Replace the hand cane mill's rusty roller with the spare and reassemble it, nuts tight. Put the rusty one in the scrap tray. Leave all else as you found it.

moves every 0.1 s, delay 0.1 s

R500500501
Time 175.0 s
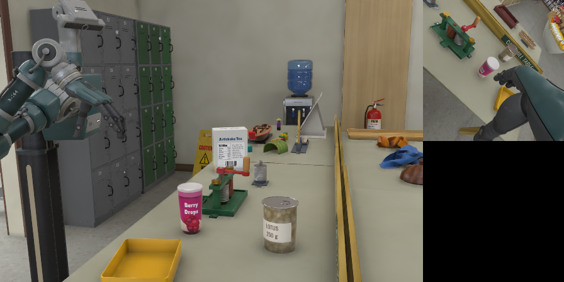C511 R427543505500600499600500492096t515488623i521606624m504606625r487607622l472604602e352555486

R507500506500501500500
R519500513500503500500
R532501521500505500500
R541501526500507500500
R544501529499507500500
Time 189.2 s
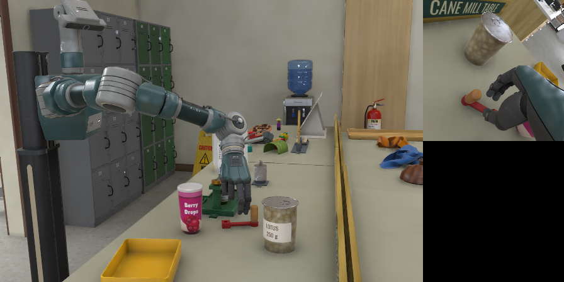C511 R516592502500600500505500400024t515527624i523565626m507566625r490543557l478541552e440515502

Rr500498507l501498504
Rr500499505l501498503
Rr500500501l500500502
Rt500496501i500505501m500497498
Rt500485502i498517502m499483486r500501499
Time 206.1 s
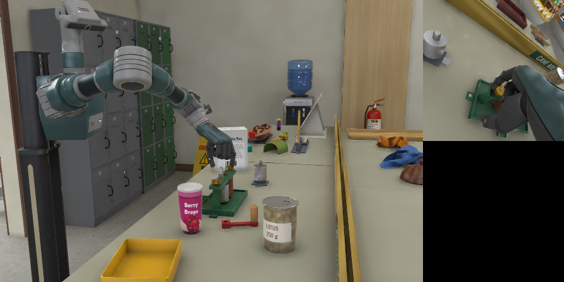C511 R504581572501600501588499453029t514519624i521582626m506544574r490540566l478539560e447503514

R500502480i494487498
R504502485i491487498
R506502491i490487497
R505502497e508499511
R503502502i492491497
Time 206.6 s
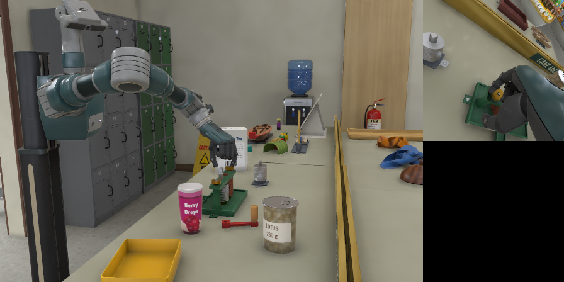C511 R507581571501600501589500454024t514519624i520572626m506544574r490540566l478539560e446504512

R497501504i494494498
R492501503i494495498
R488501498i495497499
R486501492i495501499
R490500488i495505500
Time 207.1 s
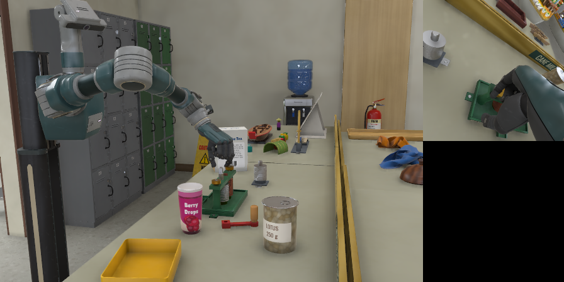C511 R504581572500600500587500451020t515519624i515564623m506544574r490540566l478539560e448503515

R495501485i494507501
R500501486i494510501
R506501490i494512501
R511501497i494513501
R514501506i494514501e506499508
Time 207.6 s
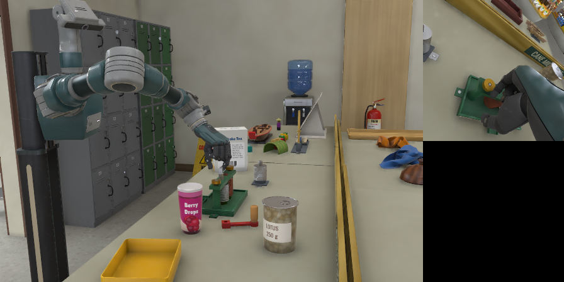C511 R503581565500600500587500450021t515519624i515566624m506544574r490540566l478539560e444504510

R513501514i495510500e509498513
R508500520i496502500
R499499517i497496500
R492499511i498492500
R488500503i499489500
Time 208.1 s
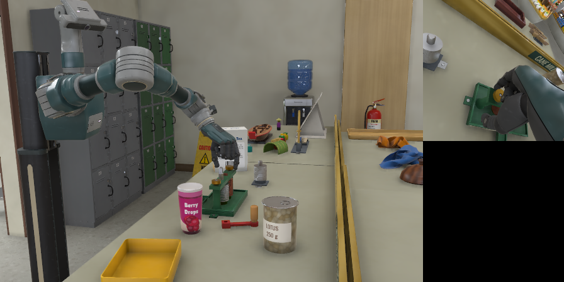C511 R508581572500600500587499451031t515519624i512587626m506544574r490540566l478539560e448503515

R486501496i500485499
R486501489i500482499
R488501482i499479498
R492501481i497477498
R497501482i496475497
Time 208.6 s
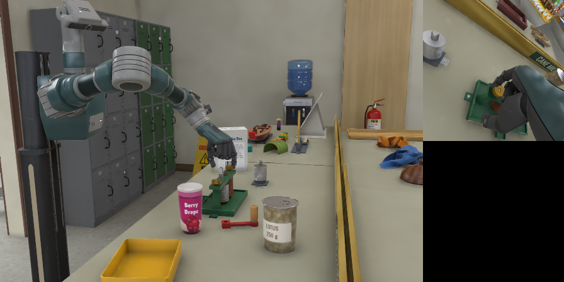C511 R505581571501600501589499454031t515519624i520587626m506544574r490540566l478539560e446503512

R501501488i495472496
R504500503i500470496
R513500509i501483496e509499512
R520499504i500491498
R520499502i499495498
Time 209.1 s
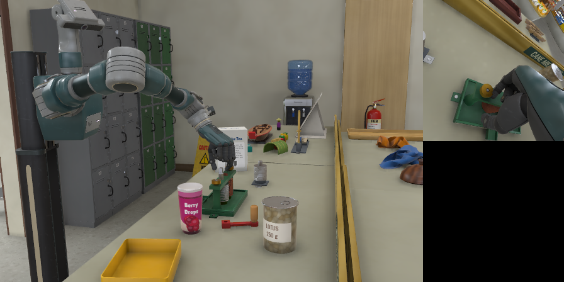C511 R507582563500600499586500449020t515519624i515564624m506544574r490540566l478539560e445504511

Ri499496499
Ri499498499
Ri498500500
Ri498501500
Ri498502500
